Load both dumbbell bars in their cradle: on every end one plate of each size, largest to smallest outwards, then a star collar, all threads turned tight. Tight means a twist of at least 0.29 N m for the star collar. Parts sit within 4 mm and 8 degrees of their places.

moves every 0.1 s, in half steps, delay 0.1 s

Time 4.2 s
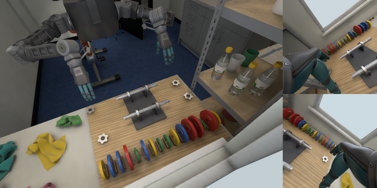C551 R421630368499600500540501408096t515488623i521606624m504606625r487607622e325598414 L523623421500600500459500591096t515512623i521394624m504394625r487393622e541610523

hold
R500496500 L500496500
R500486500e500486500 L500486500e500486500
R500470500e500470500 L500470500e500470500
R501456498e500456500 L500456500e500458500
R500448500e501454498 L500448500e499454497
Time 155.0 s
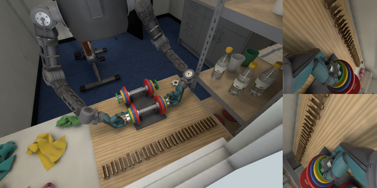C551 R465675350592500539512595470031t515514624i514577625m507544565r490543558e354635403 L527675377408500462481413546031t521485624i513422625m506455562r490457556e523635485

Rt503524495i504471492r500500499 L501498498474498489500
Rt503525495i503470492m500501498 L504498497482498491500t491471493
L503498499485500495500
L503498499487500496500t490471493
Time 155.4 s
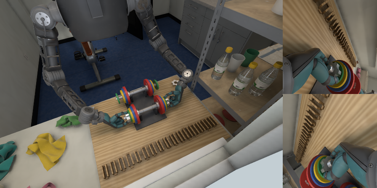C551 R465675350592500539512595470031t513515624i516577625m507545564r490543557e354635403 L527675377408501461475422557031t522485624i513422625m506455562r490457556e519636486

R500500500500500500500t505526495r500500499 L500500500504500502500
Lt489471493i506531492
hold
Lt489471493
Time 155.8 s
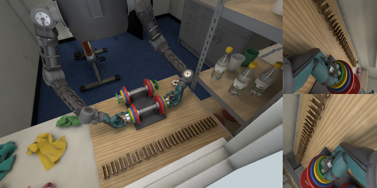C551 R465675349592500539513594469032t513514624i515577625m507545563r490543556e354635403 L527675376408501462476421557031t520485625i514422625m506455562r490457556e520636486

hold
Rt503513498i502484497 Lt495485498i502516498
R498500499t499500500i501500500 L503498499t507501500i499500500
Rt500498500i500502500 Lt507503500i499498500
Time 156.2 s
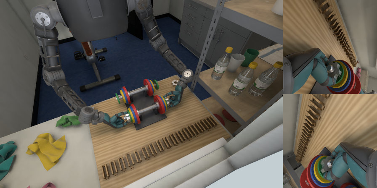C551 R465675350592500539513594469032t513514624i515578625m507545563r490543556e354635403 L527675377408501462476422557031t514485624i515422625m506455562r490457556e520636486

Rt499496500i499504500 L503498499t505505500i500496500
Rt500491500i500508500m500499503r500499502 Lt501510500i500491500m500501503r500501502
Rt501493500i500508500m500499506r500499505 Lt498508500i501491500m500501506r500502506
R488500496497498501500m500498507r500497506 L509500504501500498500t497505500i501495500m500500507r500503507
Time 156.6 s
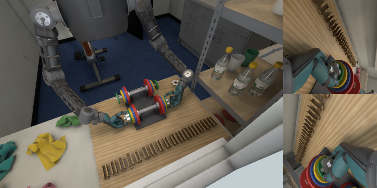C551 R464675349592500539513594470042t513507624i515585625m507545565r490542557e354635403 L528675377408500462475422558043t519493625i514414626m506456564r490457557e519636486

R470498489495496502500t501499500m500500506r500498506 L525500513502500496500t497501500m500500506r500502506
R448496487482486509500t501500500m500500505r500499505 L531500527503502486500m500500505r500501504
R435492496463472515500 L521498547505508467500t499499500m500501504
R426490510446460522500 L512496566509512446500r500500502
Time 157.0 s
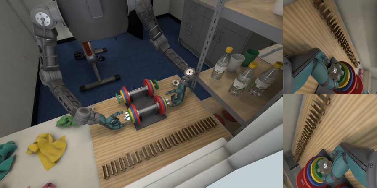C551 R457675348589508545511592462046t515505624i515588625m507544573r490540565e351634402 L532675380408507462471423557047t516495624i515411626m506456572r490460565e521635488

R421490519440454526500r500500501 L506496581512516432500
R422492526437452527500m500500501 L504498589511518425500t499500500m500500501
R422494530437450527500 L505498592512520423500
R424498536437450527500 L508500591513518421500
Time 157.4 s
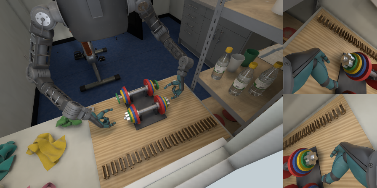C551 R443674352571540558513574434046t515505624i515588625m507544574r490540566e337626399 L534676395416547473447437556046t515495624i515411626m506457574r490460566e525627505

R426504541437450527500 L515502590513518421500e479450583
R428508545437452527500 L525504584513518421500
R429508547437452527500 L537506579513518421500
R429508547437452527500 L546508570513518426500
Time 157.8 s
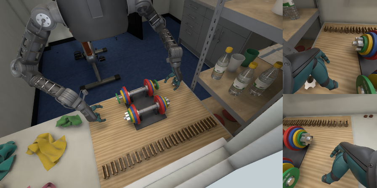C551 R424676360536580549531539413046t515505624i515588625m507544574r490540566e322616401 L539678416457590489426472561046t515495624i515411626m506457574r490460566e521617523

R428510547437452527500 L550512561511516429500
R429512547439452528500 L547512548510512445500
R432512547442454527500 L538512539506508470500
R439512541454466520500 L531508527
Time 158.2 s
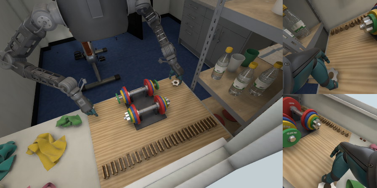C551 R409679369507598516556509418046t515505624i515588625m507544574r490540566e309604407 L550680427499600499426500568046t515495624i515411626m506457574r490460566e513612531

R450510533475482510500 L519506516501500498500
R461506521 L506504505
R476504508499498502500
hold
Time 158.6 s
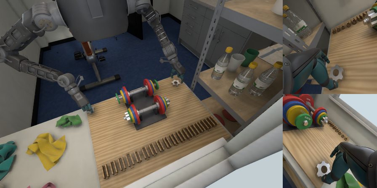C551 R399681374500600501566500425046t515505624i515588625m507544574r490540566e303594411 L553681430500600499427501568046t515495624i515411626m506457574r490460566e512609533

R499502502
hold
R498500499
hold
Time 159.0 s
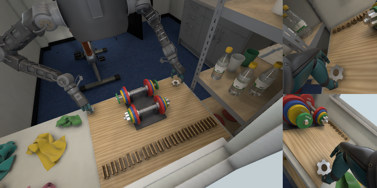C551 R398681375500600501566501425046t515505624i515588625m507544574r490540566e302593411 L553681430500600499427501568046t515495624i515411626m506457574r490460566e512610533

R502504501500498500500 L498504499500504500500
R504514506500494500500 L496510496500512500500
R504524506500492500500 L494520495500514500500
R504532504 L497526496
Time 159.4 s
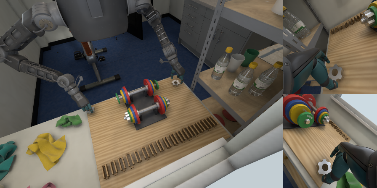C551 R399683375499600501568501427046t515505624i515588625m507544574r490540566e302594411 L553683430501600499430501572046t515495624i515411626m506457574r490460566e513609533

R501532503t500502500i500498500 L497528496t500499500i500501500
R499526502t501509500i501491500m500500498r500501499 L498524499t500492500i500508500m500500499r500500499
R500516500t500510500i500490500m499500500r500501500 L500514500t500490500i500510500m500499500r500499500
R500508500t500503500i500497500 L500506500t500489500i500511500
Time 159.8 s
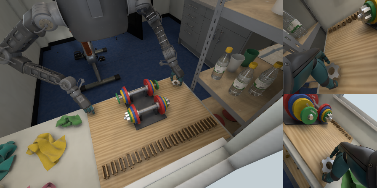C551 R399688376499600501569501428038t515510624i515583625m506544573r490540565e304598413 L552688429500600499432501573039t515491625i515416626m506457574r490460566e514610532

Rt500508500i500493500m500500499r500500499 Lt500496500i500505500
Rt501515498i502486498m501500497r500500497 Lt501489499i501510499m500500497r500500497
R501500498t501519497i502482497 Lt502481497i502517497
Rm500500497r500500497 Lm500500497r500500497
